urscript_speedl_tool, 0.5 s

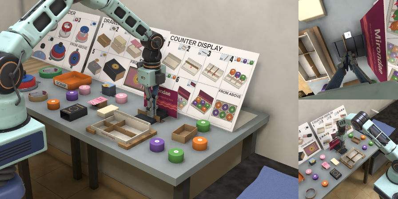R 12 703 1498, 0 100 0, 67 0 75, 1. Base. Camera 739, 0 40 92, 100 0 0

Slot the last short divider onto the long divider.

speedl(in_tool([-0.003, -0.012, -0.090, 0.02, 0.00, -0.17]), a=5)
rq_move(255)
set_base([0.000, 0.000, 0.000])
